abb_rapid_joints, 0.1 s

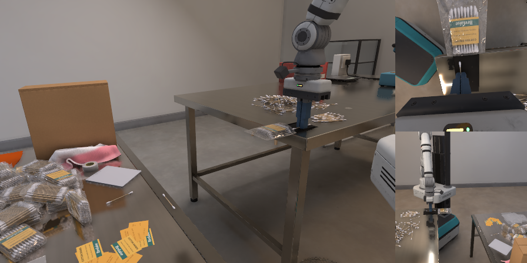R joints -51 27 126 0 27 96, 325 323 636, 0 0 -100, 71 70 0, 1. Torso joints 261. Camera -372 421 838, 91 26 -31, 26 -96 -4
MoveAbsJ [-50.8,26.8,125.9,-0.4,27.2,96.4], vmax, fine, tool0;
g_MoveTo 0.7;
Set_torso [260.9];

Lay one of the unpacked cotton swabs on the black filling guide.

g_MoveTo 7.7;
